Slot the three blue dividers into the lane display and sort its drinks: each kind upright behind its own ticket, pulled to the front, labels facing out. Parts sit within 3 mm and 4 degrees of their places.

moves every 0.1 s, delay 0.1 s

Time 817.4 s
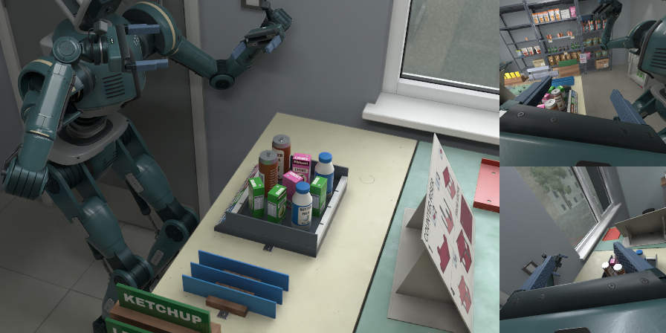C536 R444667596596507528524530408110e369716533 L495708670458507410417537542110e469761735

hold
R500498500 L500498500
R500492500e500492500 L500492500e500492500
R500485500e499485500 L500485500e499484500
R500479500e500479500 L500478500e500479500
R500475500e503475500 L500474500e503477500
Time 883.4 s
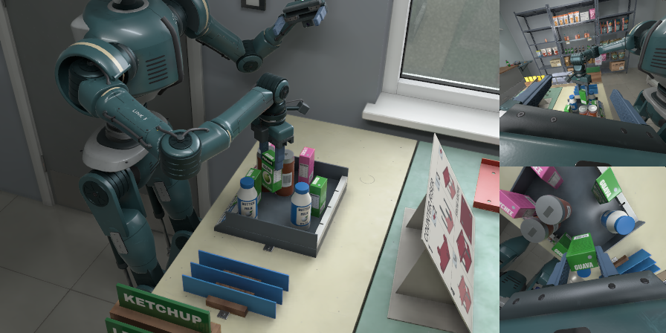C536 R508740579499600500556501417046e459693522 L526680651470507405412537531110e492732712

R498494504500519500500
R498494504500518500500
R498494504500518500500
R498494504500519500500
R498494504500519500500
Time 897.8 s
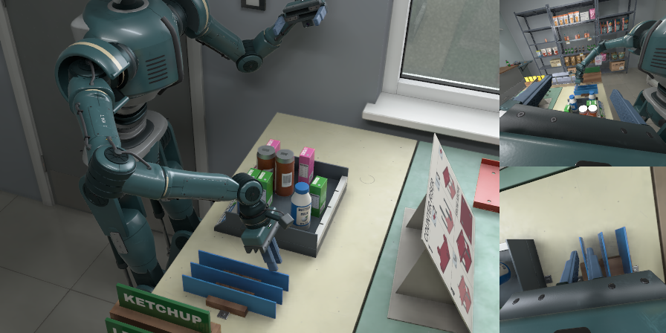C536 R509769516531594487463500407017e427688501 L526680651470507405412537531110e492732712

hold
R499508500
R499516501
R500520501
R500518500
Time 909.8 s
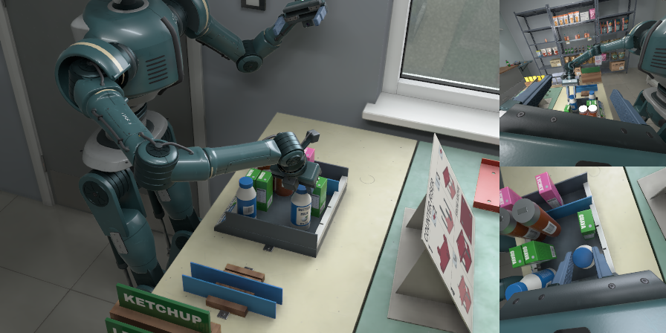C536 R527752566521587545590501456035e447692512 L526680651470507405412537531110e492732712

hold
R499493500500502500500e500491498
R498487499500504500500e497490496
R496486499500509500500e492490493
R493490499500514500500
R493493499500517500500
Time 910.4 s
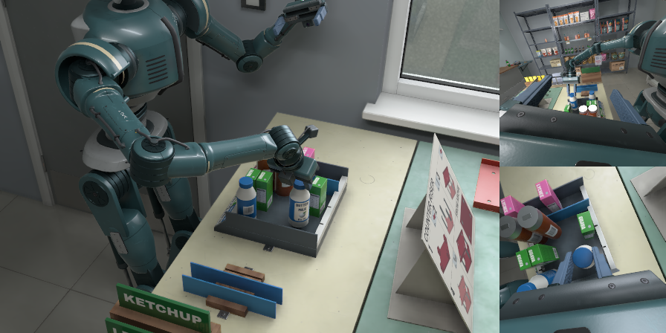C536 R525747566527587542583501445035e445687509 L526680651470507405412537531110e492732712

R494495499500518500500
R494497500500518500500
R494496500501518500500
R494497500501518500500
R494497499500518500500
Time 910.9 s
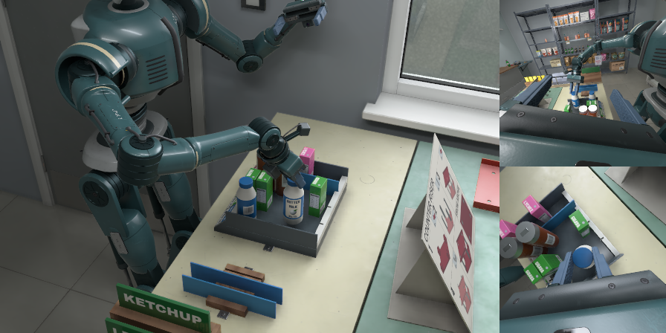C536 R522745565539587530560501420035e440684506 L526680651470507405412537531110e492732712

R494497499500518500500
R494498499500519500500
R494498500500519500500
R494498500500518500500
R494498500500518500500e504497502
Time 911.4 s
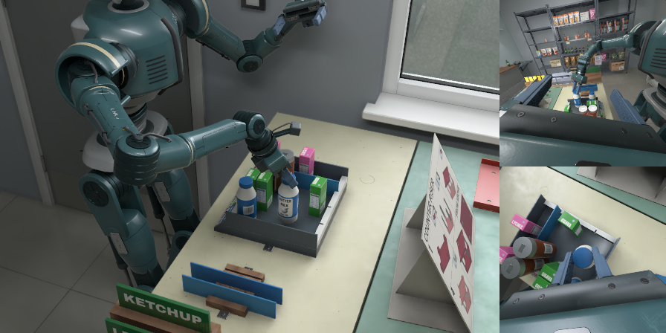C536 R519744565548587514529500404035e439684506 L526680651470507405412537531110e492732712

R494498499501519501500
R494498499501519500500
R493499500500518500500
R493499500500518500500
R494498500500518500500
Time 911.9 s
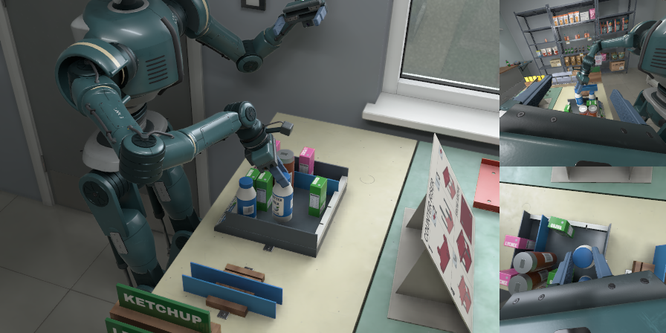C536 R515744565550587497495500400035e442684507 L526680651470507405412537531110e492732712

R494499500500518500500
R494499499500519500500
R493500500500519500500
R493499500500518500500e512499508
R493499500500518500500
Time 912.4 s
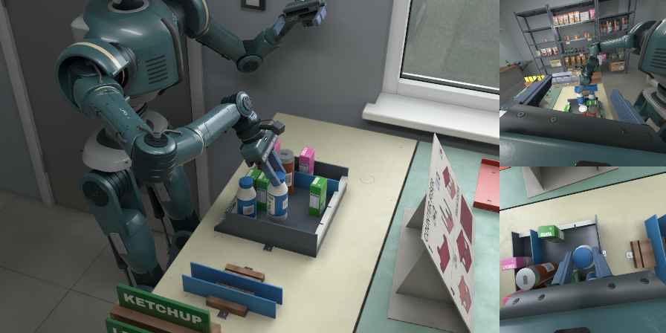C536 R512743564546587480461500408035e448686511 L526680651470507405412537531110e492732712

R494499499500518500500
R494500499500518501500
R494500500500518500500
R494501500500518500500
R494502499500518500500
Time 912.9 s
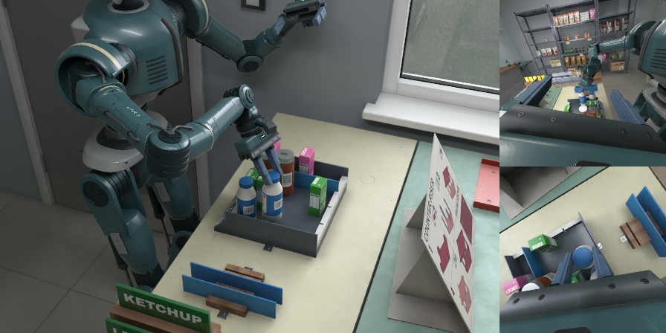C536 R509743564536587466432499426035e454688516 L526680651470507405412537531110e492732712

R494502500500518500500
R494502500500518500500
R495503500500518500500e510498510
R496504500500517500500e510493509
R498502499500513500500e508492507
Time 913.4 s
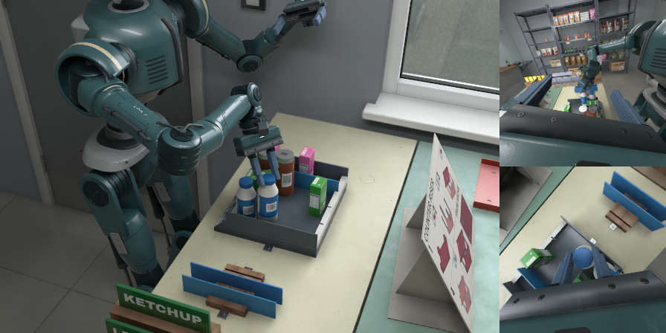C536 R506745564523587456412499453035e459689522 L526680651470507405412537531110e492732712

R499502500500508500500
R500501500500504500500e503497503
Re502496502
hold
hold
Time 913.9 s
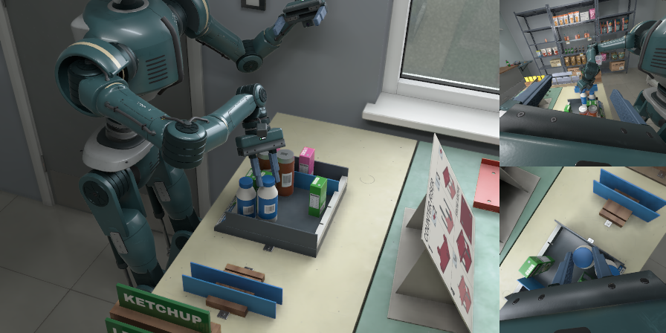C536 R506746564519587454408499461035e461687523 L526680651470507405412537531110e492732712

R498504501500500499500
R496509502499501499500
R496512502
R497510501
R498507500
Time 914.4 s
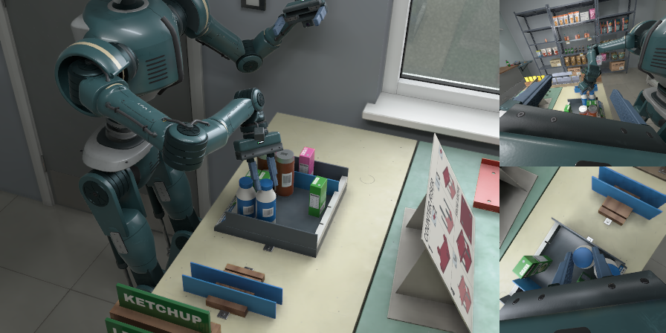C536 R504751564519586453408499461035e461690524 L526680651470507405412537531110e492732712

R500504500500500500512
hold
hold
hold
hold
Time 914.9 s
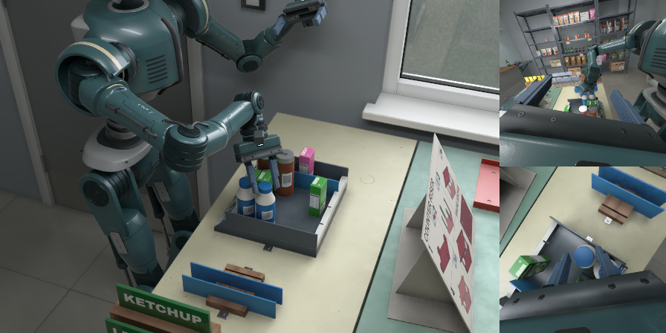C536 R504752564519586453408499461047e461690524 L526680651470507405412537531110e492732712

hold
R500491500
R500483498e501484498
R500483488501497500500e494476490
R500490477502493501500e483479480
R500499464503488502500e469489470
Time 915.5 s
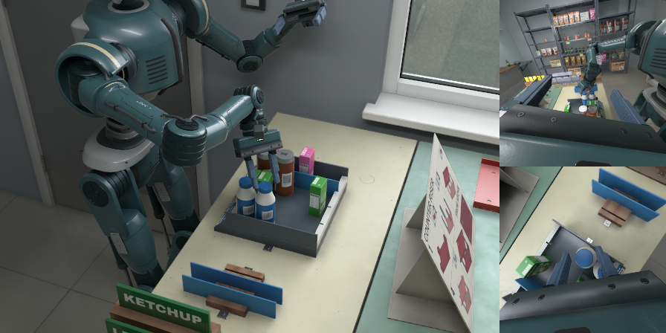C536 R504746561521587455409500458047e458682519 L526680651470507405412537531110e492732712

R500508455503485502470e459497466
R500513451503483502500e454500467
R500516452503482502500e453499471
R501517453503481503500
R500518452503481503500
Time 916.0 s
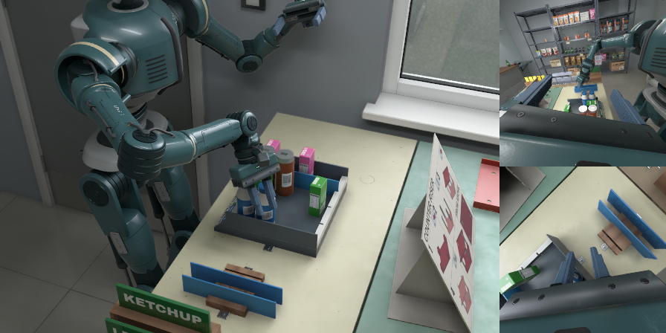C536 R505751537528590467425499433021e435682503 L526680651470507405412537531110e492732712

R500520453503481503500
R500521454502482503500
R500523457502482503500
R500524461502483503500
R500521472501487503500
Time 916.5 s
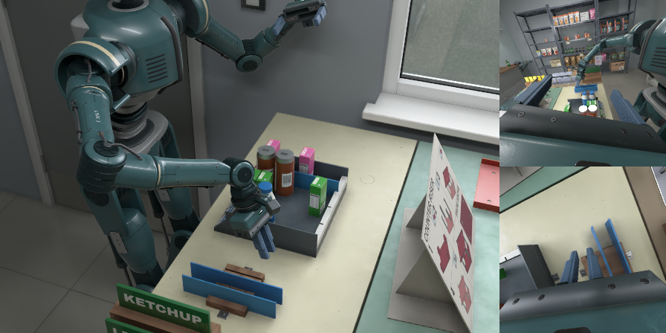C536 R505763512531593483452500412017e421684499 L526680651470507405412537531110e492732712

R500517483500491502500
R501510493500495501500
R500504498500498500500
hold
hold
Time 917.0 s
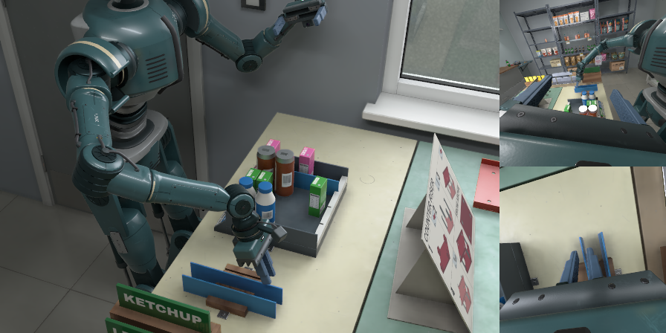C536 R505769506531594487463500407017e421686499 L526680651470507405412537531110e492732712

R500504500
R500511500
R500518501e508504502
R500522500
R500518500
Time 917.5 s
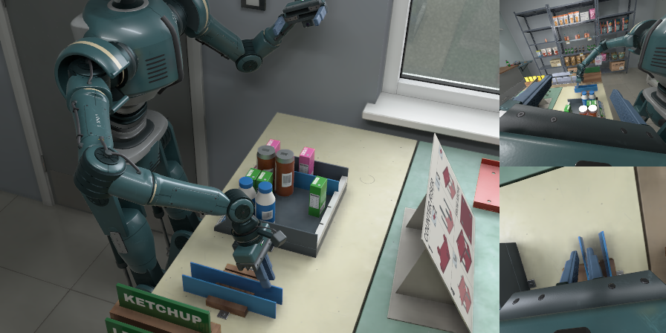C536 R505775506531594487463500407017e423688500 L526680651470507405412537531110e492732712

R500514500
R500509500
R500505500
hold
hold
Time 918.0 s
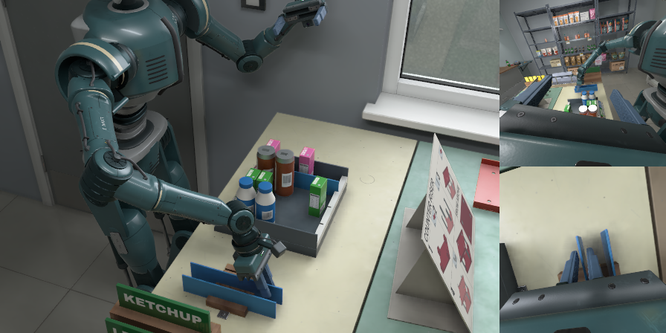C536 R505781506531594487462500407017e425690500 L526680651470507405412537531110e492732712

R500500500500500500484
hold
hold
hold
hold
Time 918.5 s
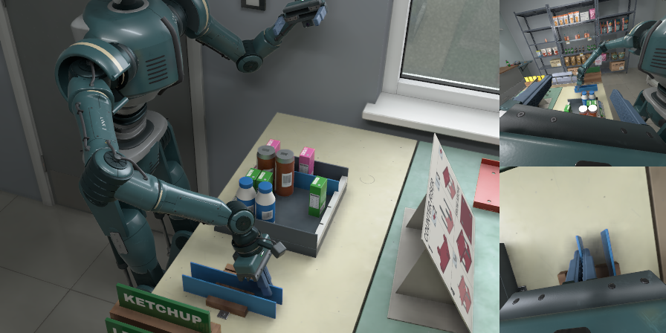C536 R505781506531594487462500407003e425690500 L526680651470507405412537531110e492732712

hold
R500490500
R500478500
R500464500
R500455501
R501456501
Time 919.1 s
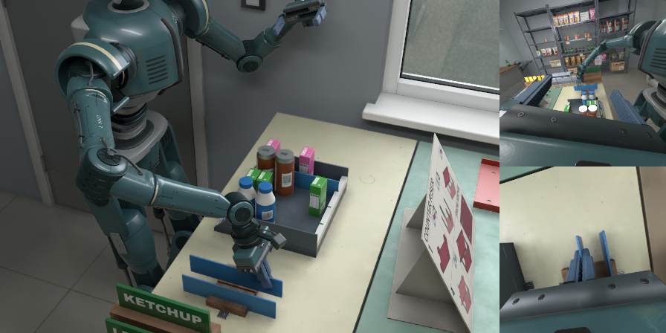C536 R505769506531594487462500407003e420684499 L526680651470507405412537531110e492732712

R503463505
R509469517e508486501
R515473530
R520475540
R522478544
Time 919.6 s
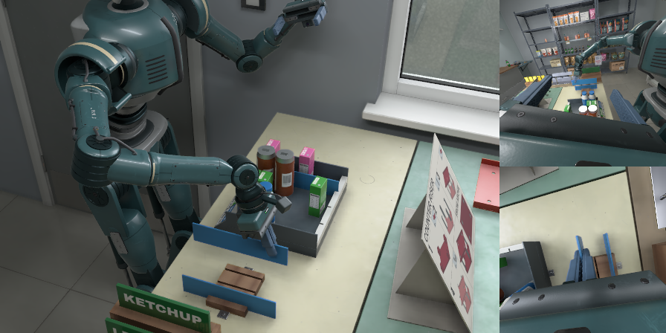C536 R509751515531594487462500407003e425678500 L526680651470507405412537531110e492732712

R523480546
R523482546e535490515
R523483546
R523485546
R523486547
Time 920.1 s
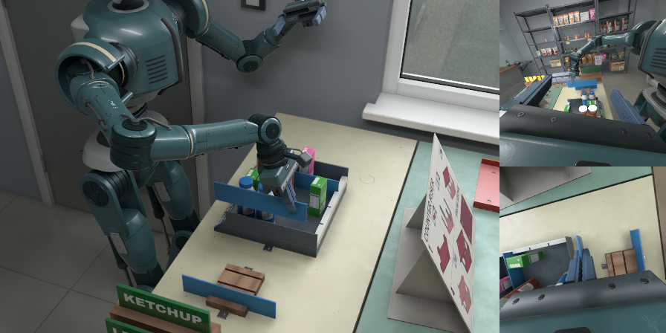C536 R522741540531594487462499407003e445674509 L526680651470507405412537531110e492732712

R523488547
R521494543
R518501536e528499526
R511514522
R505527509
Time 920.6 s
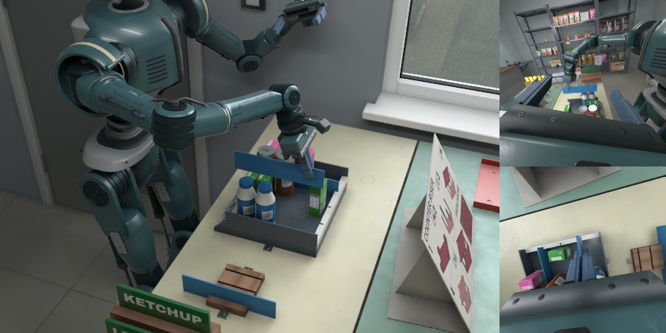C536 R533738563531594487462499407003e460674522 L526680651470507405412537531110e492732712

R501541502
R500549500
R499548500
R499541500
R499531500
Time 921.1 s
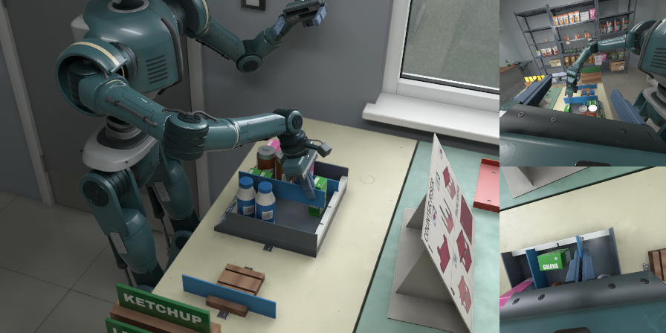C536 R533761564531594487462500407003e462686525 L526680651470507405412537531110e492732712

R500519500
R500509500
hold
hold
hold
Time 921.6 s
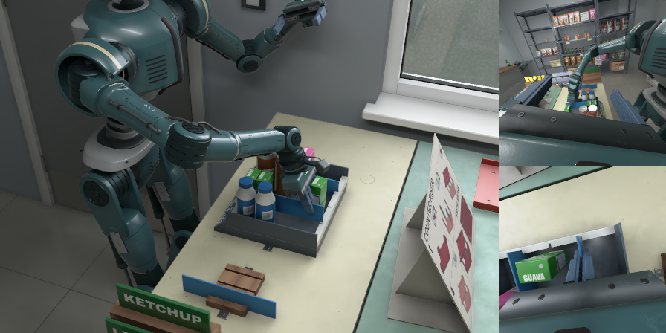C536 R533768564531594487462500407003e462689525 L526680651470507405412537531110e492732712

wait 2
R500501500
R500503500
R500505500
R500505500e502499502
R500505500
R500505500
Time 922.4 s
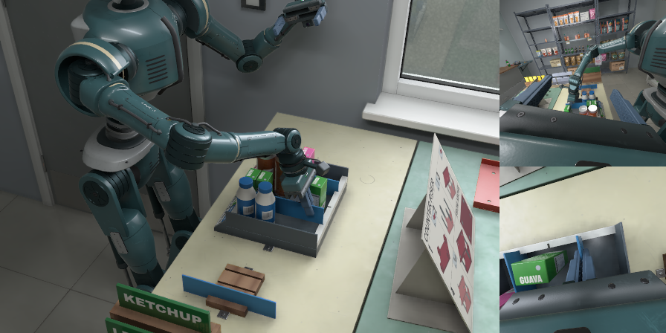C536 R533770564531594487462500407003e463690526 L526680651470507405412537531110e492732712

R500505500
R500505500
R500505500
R500505500
R500505500
